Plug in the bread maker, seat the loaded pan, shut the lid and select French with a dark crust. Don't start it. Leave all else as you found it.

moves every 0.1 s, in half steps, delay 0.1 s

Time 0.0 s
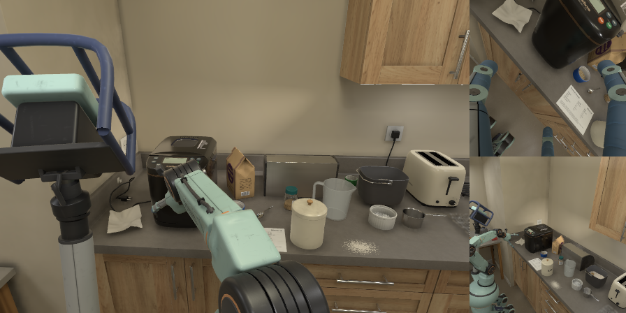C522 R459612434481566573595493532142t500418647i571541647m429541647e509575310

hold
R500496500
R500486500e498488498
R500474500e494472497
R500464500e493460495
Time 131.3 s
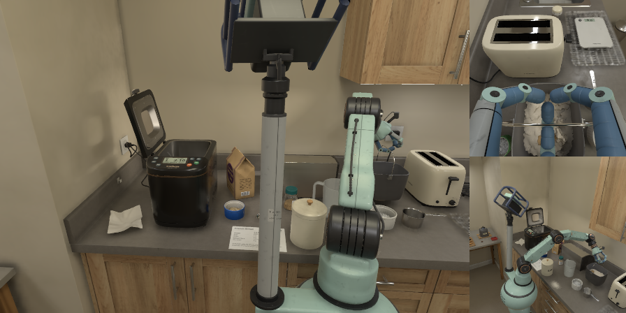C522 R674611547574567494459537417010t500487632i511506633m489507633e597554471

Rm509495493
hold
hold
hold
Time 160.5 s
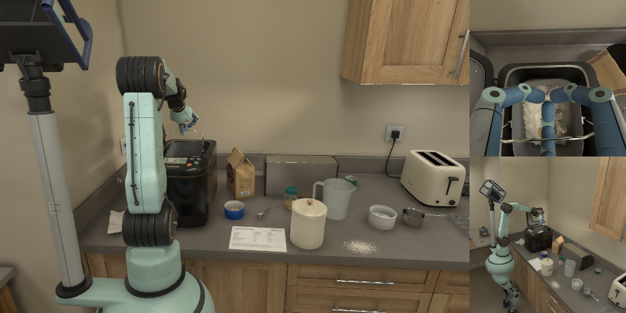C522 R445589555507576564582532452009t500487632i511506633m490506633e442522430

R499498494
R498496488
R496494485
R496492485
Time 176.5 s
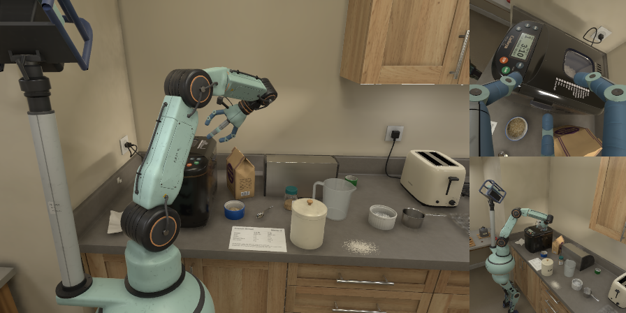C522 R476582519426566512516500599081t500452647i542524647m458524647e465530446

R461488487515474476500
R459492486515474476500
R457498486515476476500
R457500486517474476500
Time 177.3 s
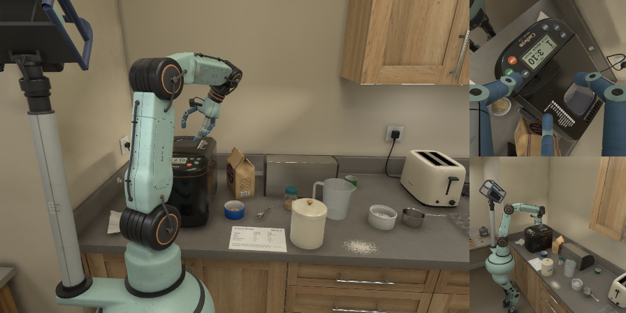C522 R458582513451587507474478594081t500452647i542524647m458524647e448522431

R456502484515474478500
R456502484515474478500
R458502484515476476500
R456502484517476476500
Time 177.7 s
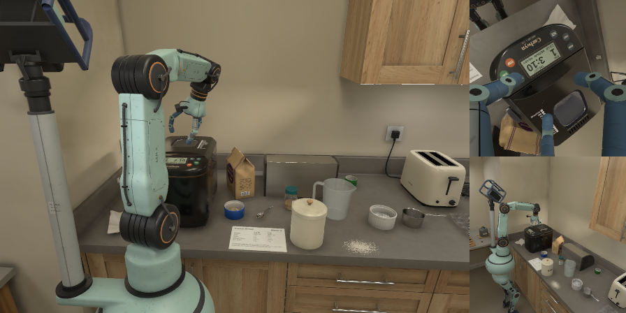C522 R449582510466594510452474584081t500452647i542524647m458524647e443520421

R456502484517474476500
R456502484515474476500
R456502484515476478500
R455504486517476478500
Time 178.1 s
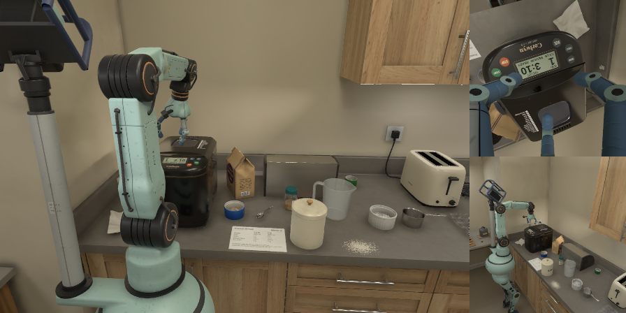C522 R439583506481597516433475570081t500452647i542524647m458524647e441520410

R455506486517474476500
R455508490515474476500
R452512494515476478500
R452516498515476478500
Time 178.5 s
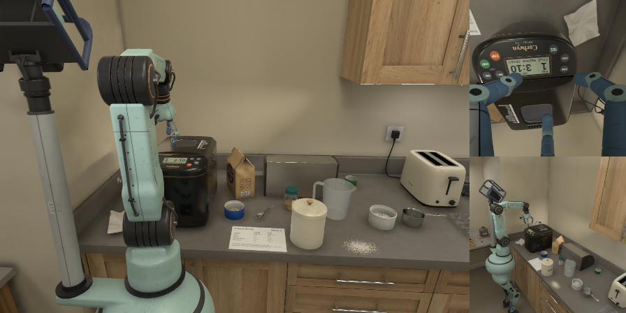C522 R430585505495597526417481553081t500452647i542524647m458524647e445521402

R456516498515478480500
R462516501512480484500
R478510501507488491500
R494504501503496496500
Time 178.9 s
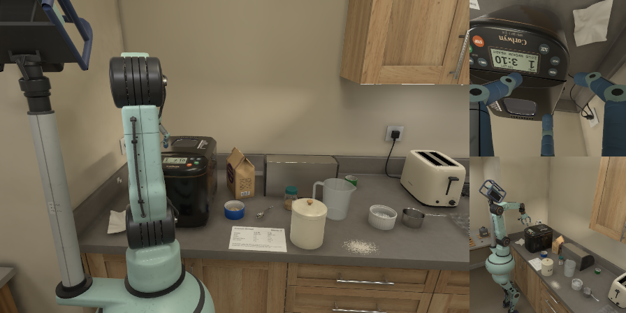C522 R422588505503594534409488540081t500452647i542524647m458524647e449521402

R500500500
hold
hold
Rt500512503i496498503m504498503
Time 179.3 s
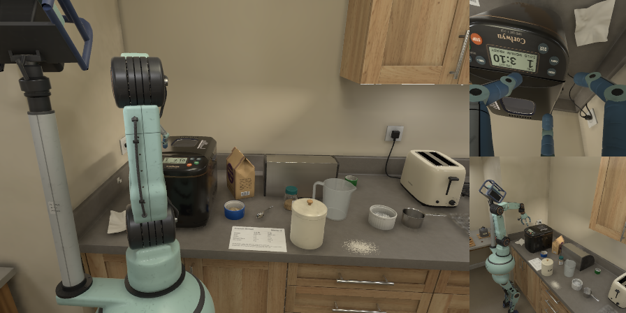C522 R422588505503594534409489540081t500452647i542524647m458524647e449521402

Rt500534504i487495507m512493507
Rt500556497i476490508m521487508
Rt500567483i475490506m523486506
Rm517490503
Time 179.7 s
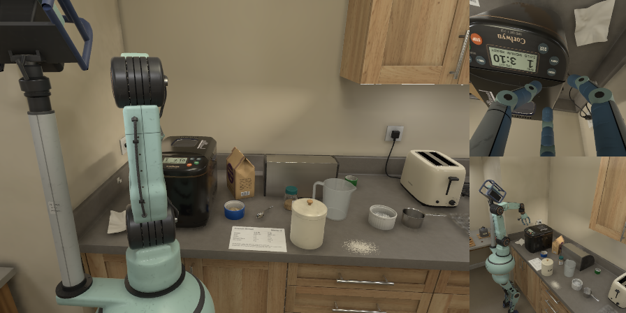C522 R422588505503594534409489540028t500503647i526518656m473515655e449521401

Ri490496500
Rt500508494i492496499m506497499
Rt500499500i494496496m506496496
Rt500491505i494494485m507496485
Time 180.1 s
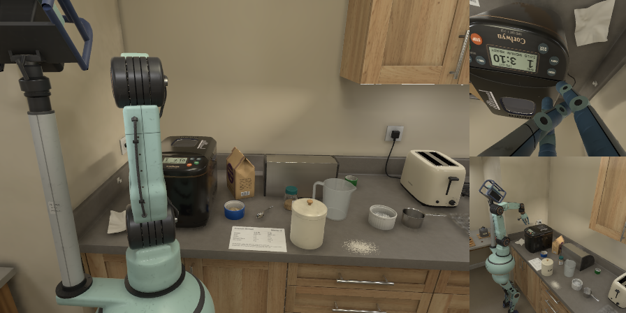C522 R422588505503594534409489540027t500529633i513513655m484508655e449521401

Rt500478512i499495466m504498467
Rt500478511i504498459m496503459
Rt500479509i509503469m492505467
Rt500482509i504504480
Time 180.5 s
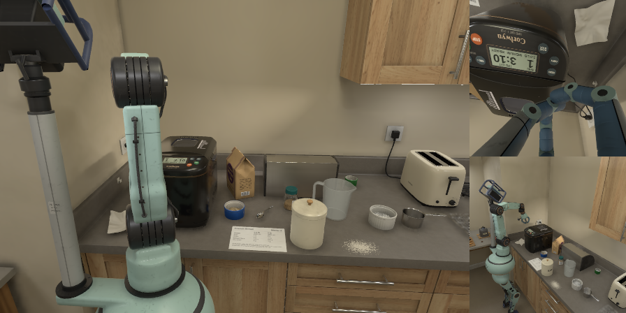C522 R422588505503594534409489540011t500511643i514506617m486507617e449521401

Ri503503494m497503495
Rt500496501i502502496m499501498
R500502500i501501498
R500518502
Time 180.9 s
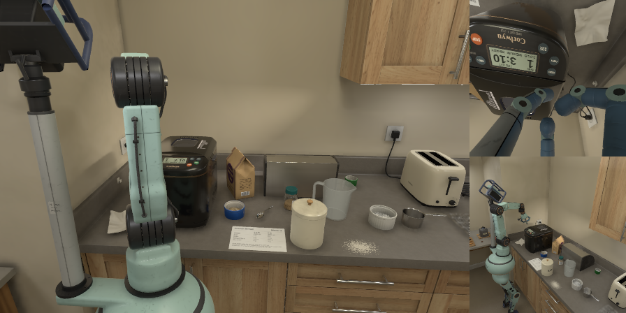C522 R422588505503594534409489540009t500500647i516510609m484509609e449521401

R499536506
R499546508
R499548508
R499542506
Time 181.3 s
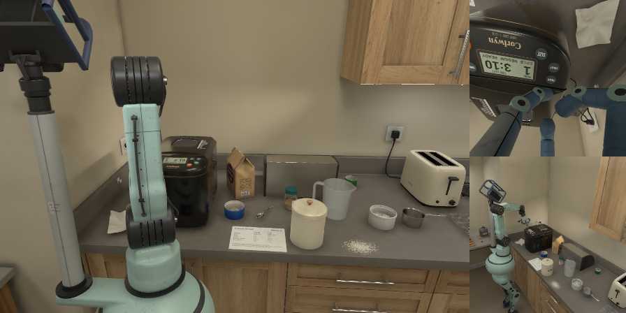C522 R422597506503594534409489540009t500500647i516510608m484509609e448520404

R499532504
R500516502
hold
hold
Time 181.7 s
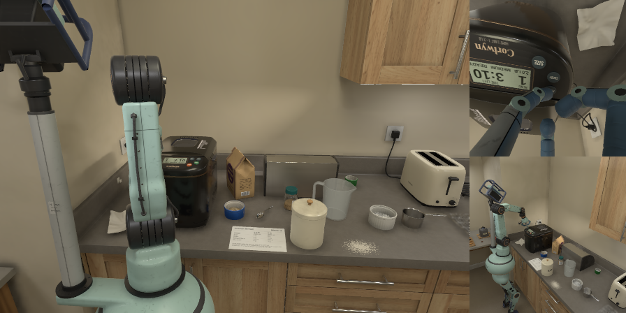C522 R422601507503594534409489540009t500500647i516510608m484509609e447520406

hold
R500504500
R500508502
R500510502
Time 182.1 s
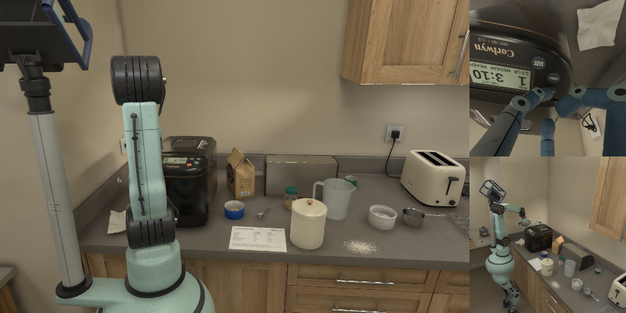C522 R422602507503594534409489540009t500500647i516510608m484509609e447520406

R500508502
R500508502
R500510502
R500500500
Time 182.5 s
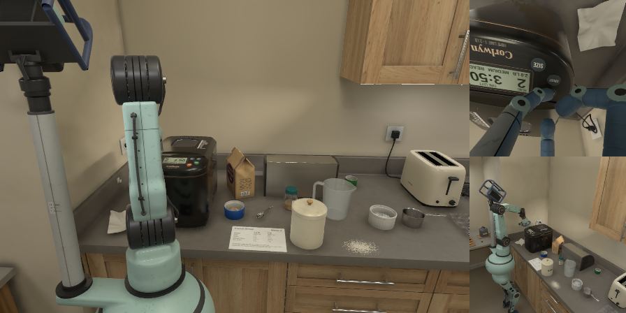C522 R422603507503594534409488540010t500501646i516510608m484509609e447520406

hold
hold
hold
Rt500498501
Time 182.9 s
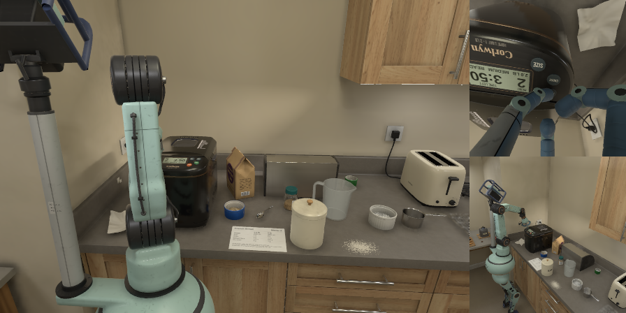C522 R422603507503594534409489540010t500501646i516510608m484509609e447520406

hold
hold
R498490498t500498502
R499478496
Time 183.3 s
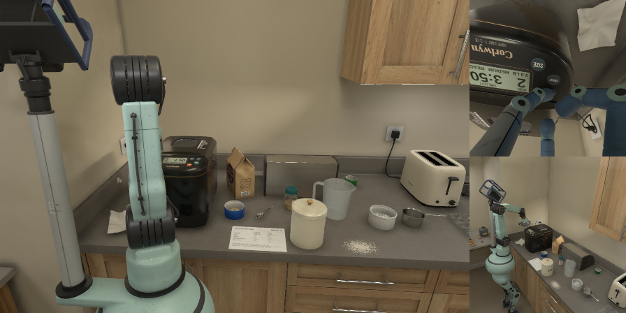C522 R422602507503594534409489540009t500500647i516510608m484509609e447520406

R499480496t500499501
Rt500501499
hold
hold
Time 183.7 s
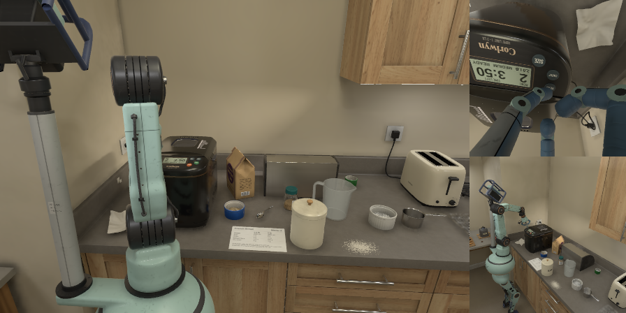C522 R422600506503594534409489540009t500500647i516510608m484509609e448520405

R500504486
R498508471
R498512471
R498516482
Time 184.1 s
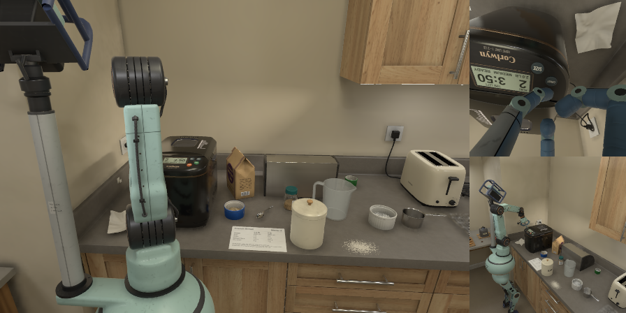C522 R422601502503594534409489540009t500500647i516510608m484509609e449521402

R499510492
hold
R500500500
hold
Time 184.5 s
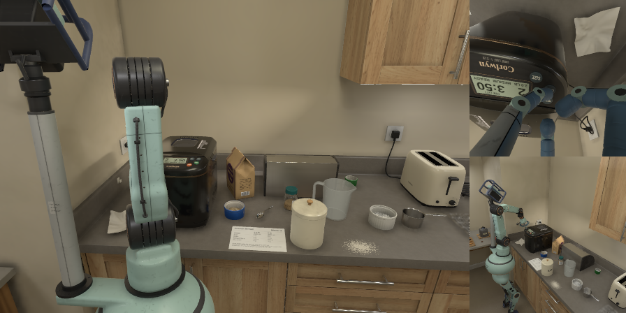C522 R421603501503594534409489540009t500500647i516510608m484509609e450521401

hold
R500504502
R500508502
R500510502
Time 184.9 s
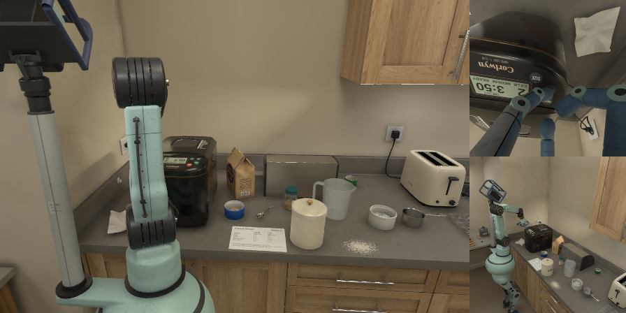C522 R421603501503594534409489540009t500500647i516510608m484509609e449521401

R500510502
R500508502
R500510502
R500500500
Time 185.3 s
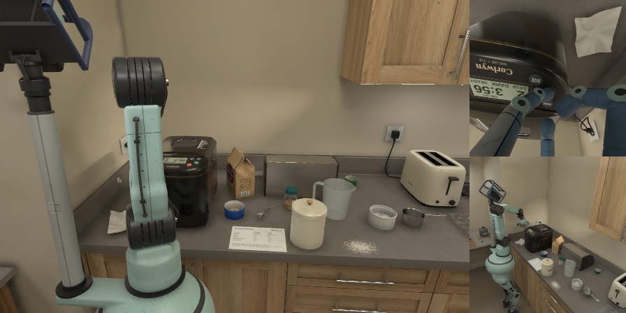C522 R422604501503594534409488540010t500502645i516510608m484509609e449521402

Rt500498502
Rt500497502
hold
Rt500497502
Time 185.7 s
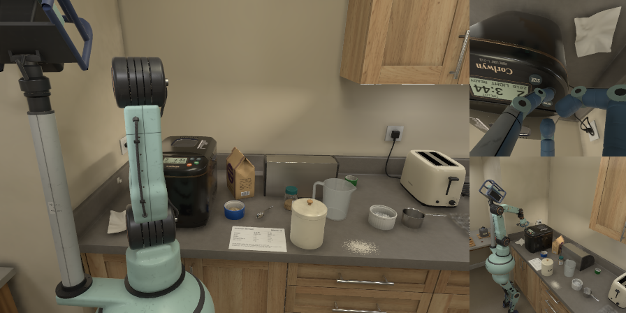C522 R421604501503594534409489540010t500502646i516510608m484509609e449521402

hold
R500494498t500496502
R499482496
R499480496t500498501
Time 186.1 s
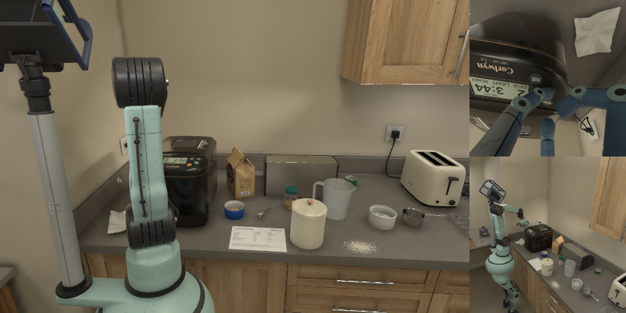C522 R421602501503594534409489540010t500498648i516510608m484509609e450521401

R500488498t500501499
Rt500502499
hold
hold
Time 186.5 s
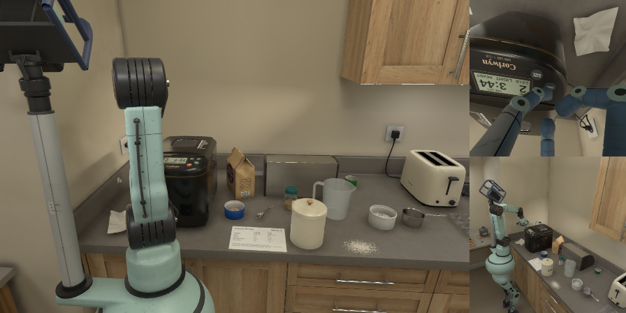C522 R421601500503594534409489540009t500500647i516510608m484509609e450521400

R500502500
R500508500
R500512502502498502500
R500512502
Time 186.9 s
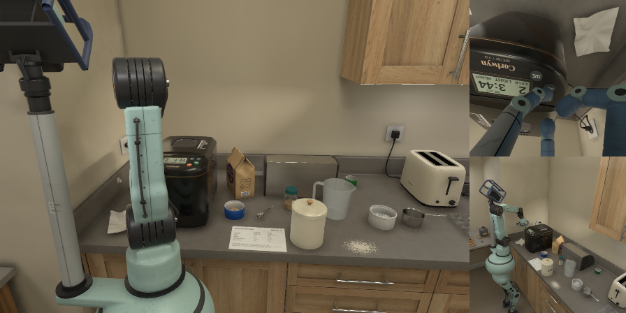C522 R421602501502594534409488539009t500500647i516510608m484509609e450521400

R500510502500500500500
R500510502
R500510502
R500508502
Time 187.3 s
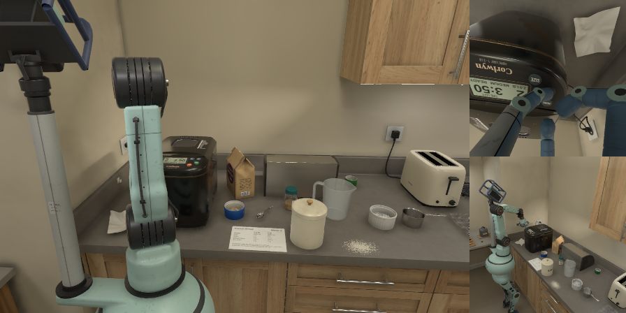C522 R421604501502594534409488539009t500501646i516510608m484509609e449521401

R500510502
R498500500
hold
Rt500497501
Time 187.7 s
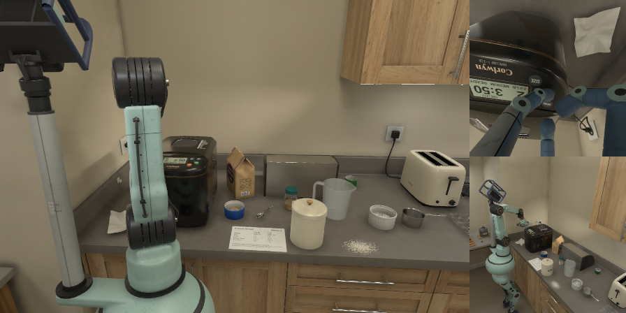C522 R421604501502594534409488539010t500501646i516510608m484509609e449521401

hold
Rt500497501
hold
R500496500
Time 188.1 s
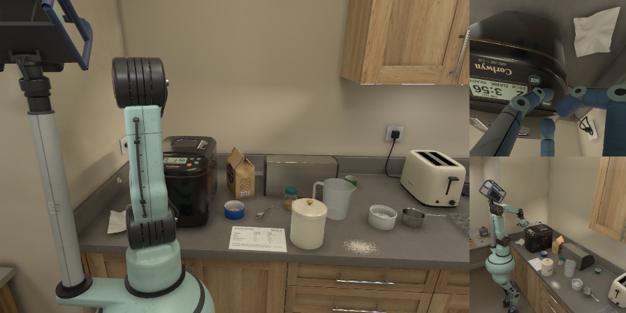C522 R421604501502594534409488539009t500501646i516510608m484509609e449521401

R501482496t500498502
R501478496
R500486498t500501500
hold
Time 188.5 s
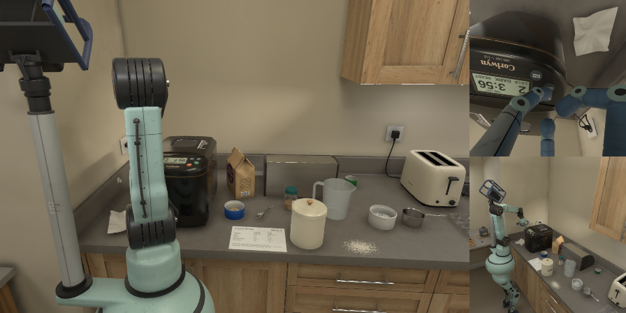C522 R421601500502594534409488539010t500499648i516510608m484509609e450521400

hold
R501474496t500501499
R501446490
R510426483
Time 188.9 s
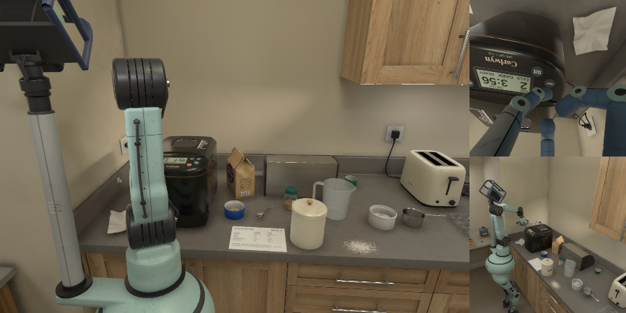C522 R421597500502594534409488539009t500500647i516510608m484509609e450521399

R523416481
R535414479
R545420478
R545428480
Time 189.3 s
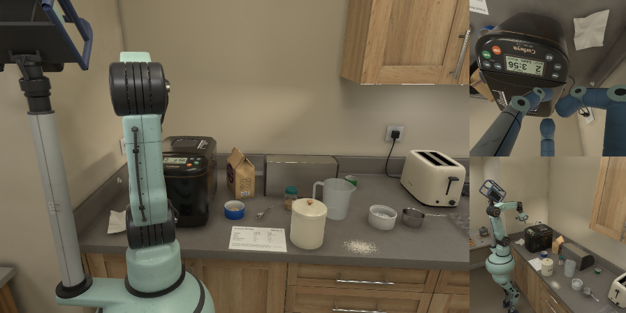C522 R428577495502594535409487539009t500500646i516510608m484509609e451523390

R539440483
R530454486
R521468491
R513482496
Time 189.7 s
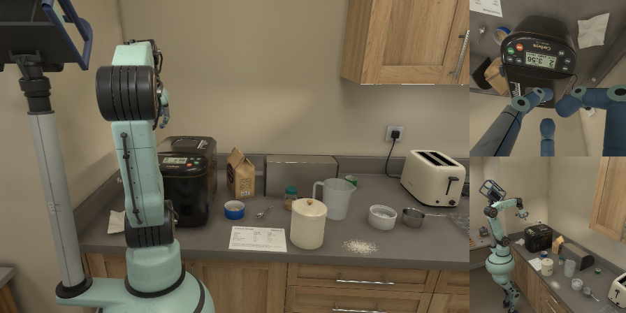C522 R435566492502594535409487539009t500500646i516510608m484509609e449524386

hold
hold
hold
Rt500496502i501500504m499501504
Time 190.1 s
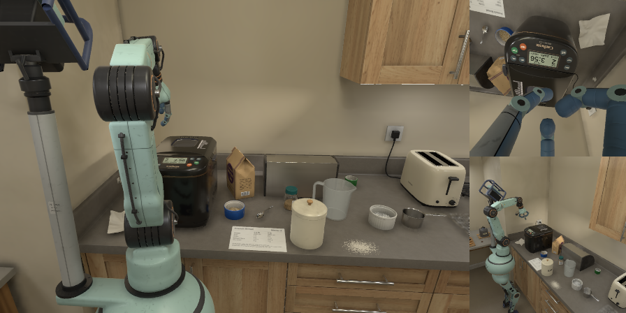C522 R436566492502594534409488539009t500500646i516510608m484509609e448524386

Rt500476508i508505521m491505521
Rt500449508i529517537m471517537
Rt500431500i543525534m456525534
Rt500446495i547527518m454527518
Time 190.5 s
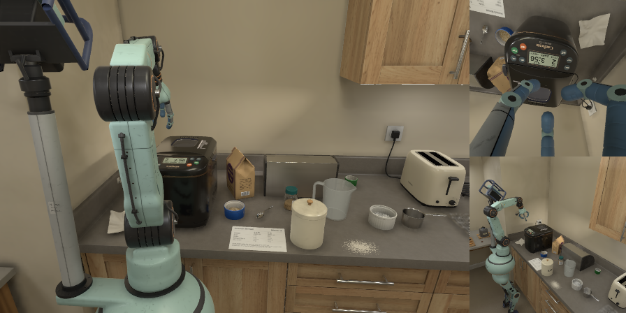C522 R436566492502594534409488539075t500455655i539523643m461523644e448524386

Rt500463491m469518503
hold
Rt500492497
hold
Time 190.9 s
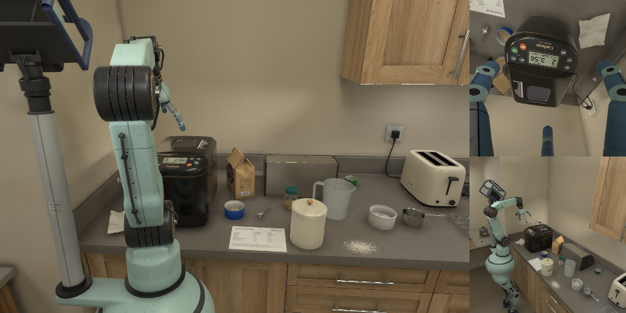C522 R436566492502594534409488539142t500419647i570541647m430540647e448524386

Rm499501500
hold
hold
hold
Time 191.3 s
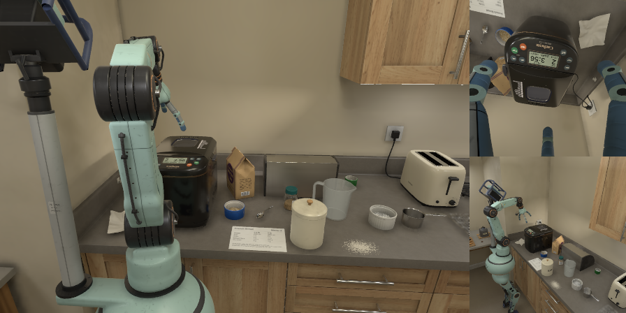C522 R436566492502594534409488539142t500418646i570541647m429541647e448524386

hold
hold
hold
hold
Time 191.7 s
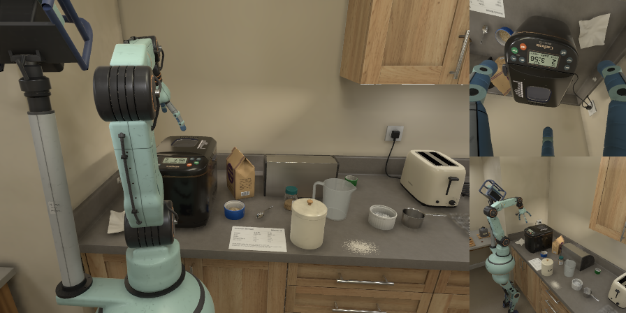C522 R436566492502594534409488539142t500418646i570541647m429541647e448524386

hold
hold
hold
hold
